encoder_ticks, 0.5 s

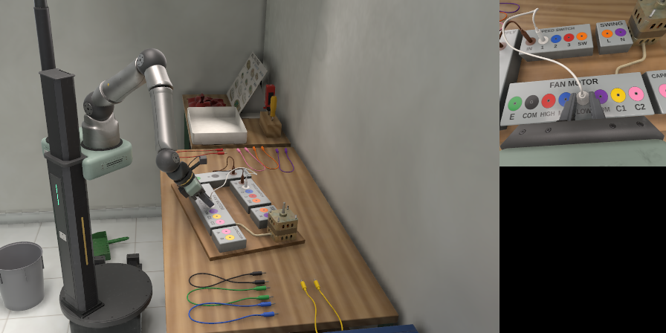R joints 84 48 -26 99 79 57 -130, 41 -596 930, 55 -31 -78, -50 -87 0, 23. Torso joints 580. Base. Camera -1088 -1636 1805, 72 55 -43, 63 -78 5
3004,2597,1754,3169,2944,2693,572,23,580,0,0,2048

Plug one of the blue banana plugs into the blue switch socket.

3006,2525,1722,3184,2880,2730,621,23,580,0,0,2048
